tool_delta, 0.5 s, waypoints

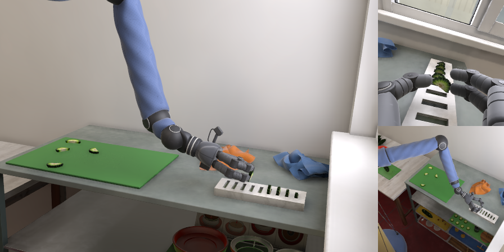R 207 442 1166, 91 28 -30, -26 -19 -95, 32, tips 0 -27 158, 15 25 159, -15 28 160. Base. Camera 515, 1 26 97, 100 -5 0

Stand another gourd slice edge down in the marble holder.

R499500531500501500498t500502500i500500500m500498499 B500500500
